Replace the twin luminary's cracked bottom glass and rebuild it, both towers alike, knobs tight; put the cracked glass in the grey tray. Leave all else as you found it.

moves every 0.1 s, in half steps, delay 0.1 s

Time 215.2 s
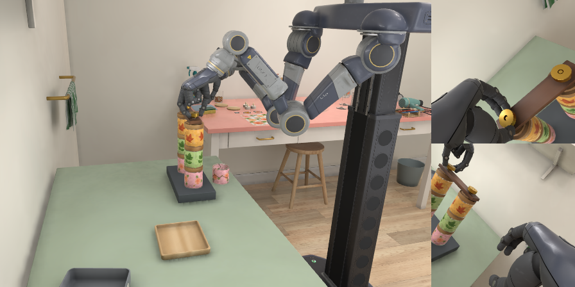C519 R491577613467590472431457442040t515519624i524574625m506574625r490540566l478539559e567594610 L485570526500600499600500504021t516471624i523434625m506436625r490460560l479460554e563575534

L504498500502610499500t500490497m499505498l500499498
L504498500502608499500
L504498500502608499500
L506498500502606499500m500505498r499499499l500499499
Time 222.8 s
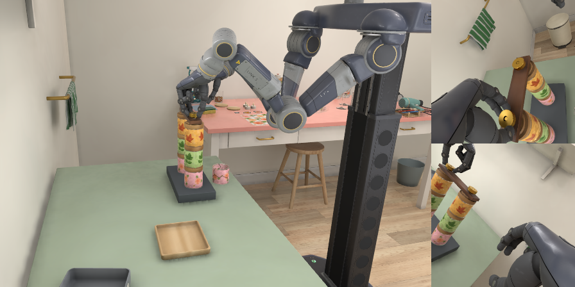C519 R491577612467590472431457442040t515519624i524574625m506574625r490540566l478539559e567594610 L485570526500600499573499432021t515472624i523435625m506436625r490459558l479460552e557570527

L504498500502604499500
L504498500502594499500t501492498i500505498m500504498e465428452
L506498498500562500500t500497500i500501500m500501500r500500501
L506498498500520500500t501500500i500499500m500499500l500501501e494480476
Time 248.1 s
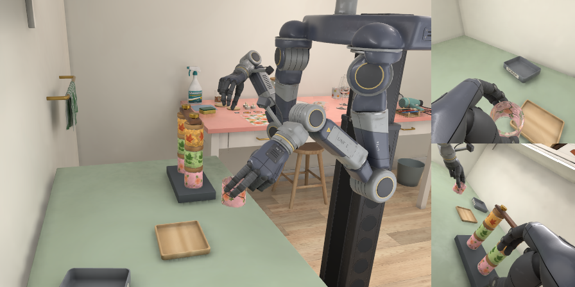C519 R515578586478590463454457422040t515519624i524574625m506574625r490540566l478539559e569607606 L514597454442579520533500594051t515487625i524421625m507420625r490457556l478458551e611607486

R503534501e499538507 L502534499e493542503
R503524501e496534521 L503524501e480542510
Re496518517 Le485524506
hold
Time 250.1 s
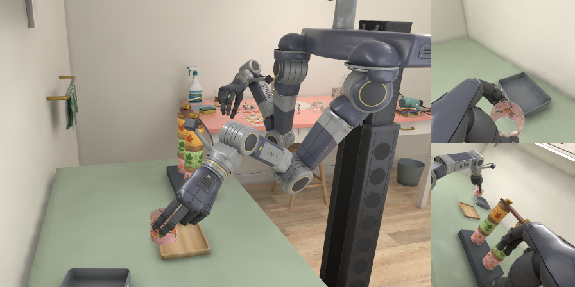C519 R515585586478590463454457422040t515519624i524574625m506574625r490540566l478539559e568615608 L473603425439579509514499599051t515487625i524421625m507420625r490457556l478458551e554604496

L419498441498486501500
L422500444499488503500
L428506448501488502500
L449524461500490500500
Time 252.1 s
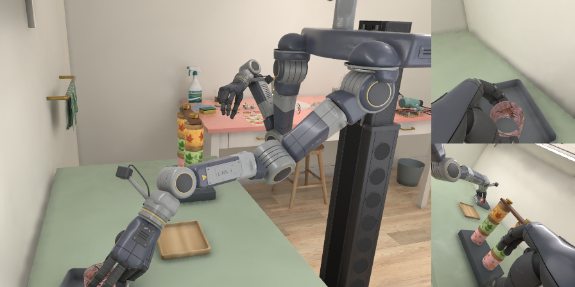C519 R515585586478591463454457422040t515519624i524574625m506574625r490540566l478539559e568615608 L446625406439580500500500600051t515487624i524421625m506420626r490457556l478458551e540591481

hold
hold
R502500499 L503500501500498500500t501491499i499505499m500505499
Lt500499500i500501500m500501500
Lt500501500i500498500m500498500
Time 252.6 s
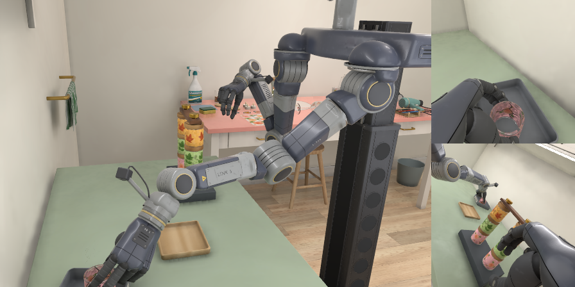C519 R515585586478590463454457422040t515519624i524574625m506574625r490540566l478539559e568615608 L446625406439580499499501600052t515488624i524421625m506420626r490457556l478458551e540591480

L504498500500502500500i500499500m500499500
L508490499t500501500i500498500m500498500
L515480500t500503500i500497500m500497500
L526468500t500511500i500489500m500489500r500501502l500500502
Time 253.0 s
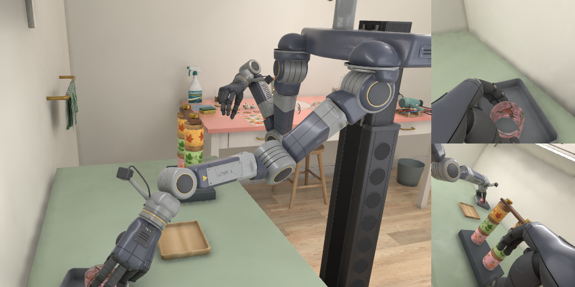C519 R515585586478591463454457422040t515519624i524574625m506574625r490540566l478539559e568615608 L447624406440580500500501600056t515490624i524419625m506418626r490457556l478458551e540591481

L535458501t500509500r500502506l500501503
L537450500t500505500r500501504l501503504e501504519
L534446499r500503504l501502505
L524440501r500502504l500500503
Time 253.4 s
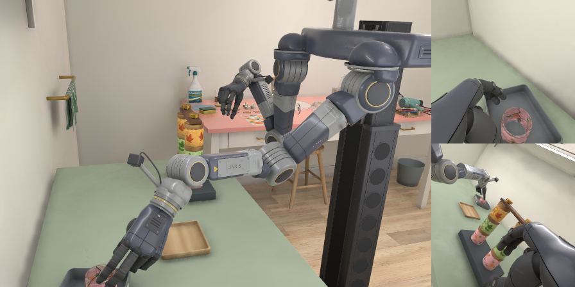C519 R515585586478591463454457422040t515519624i524574625m506574625r490540566l478539559e568615608 L453616406439580499500501600075t515499625i524408625m506408626r490459560l478460554e542593484

L515432500i499500500l500500503
L509426501
L504430500r500500502
L502448499r500499502l501500501
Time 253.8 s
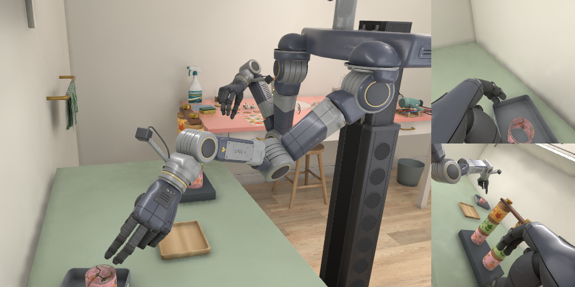C519 R515585586478591463454457422040t515519624i524574625m506574625r490540566l478539559e568615608 L457602406439580499500501600075t515499625i524408625m506408626r490461564l478461558e539590485

L502468499
L502484499
hold
hold
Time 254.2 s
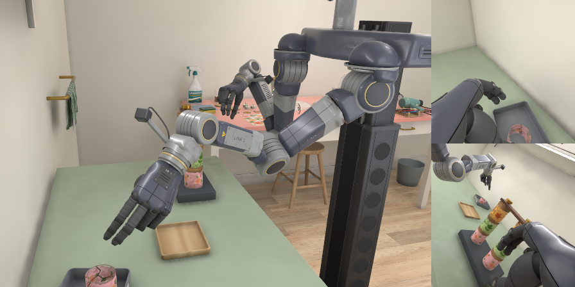C519 R515585586478591463454457422040t515519624i524574625m506574625r490540566l478539559e568615608 L457594406440580500500501600075t515499625i523408625m506408626r490460566l479461559e537587485

hold
hold
hold
hold
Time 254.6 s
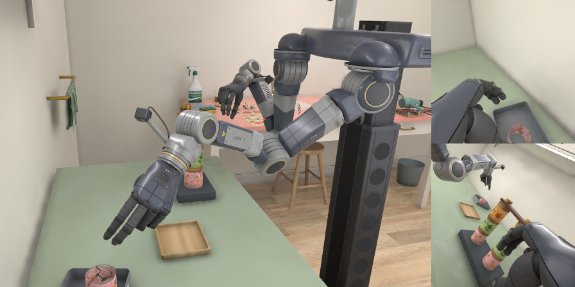C519 R515585586478591463454457422040t515519624i524574625m506574625r490540566l478539559e568615608 L457594406440580500500501600075t515499625i523408625m506408626r490460566l479461559e537587485

hold
hold
hold
hold
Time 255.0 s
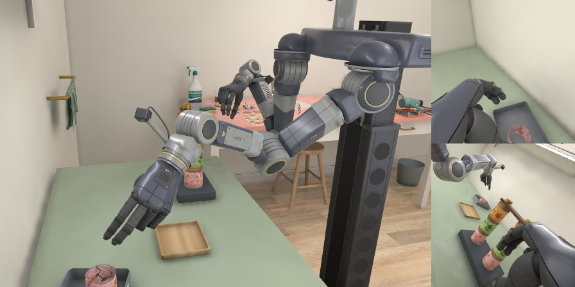C519 R515585586478591463454457422040t515519624i524574625m506574625r490540566l478539559e568615608 L457594406439580500500501600075t515499625i523408625m506408626r490460566l479461559e537587485

done
